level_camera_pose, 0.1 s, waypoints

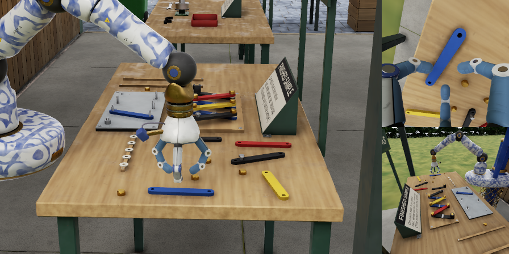R -24 591 1328, 0 100 0, 9 0 100, 46, tips 0 -32 133, 27 15 132, -27 16 132. Base. Camera 1491, 0 34 94, 100 0 0
R494648582500600500509500600046t500500500i500500500m500500500 B500500500

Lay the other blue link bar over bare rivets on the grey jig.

R494650582500600500509500600047i499500500m501501500
